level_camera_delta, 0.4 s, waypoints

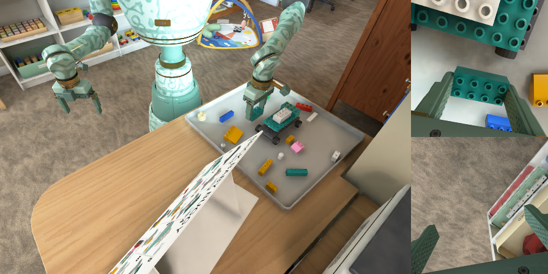R -451 620 694, 0 100 0, 100 0 -2, 110. L 189 608 676, 0 100 -1, -73 0 -68, 62. Base. Camera 1440, 1 74 67, 100 -1 0

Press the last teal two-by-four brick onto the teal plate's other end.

R500500500 L506453494500462500489 B500500500
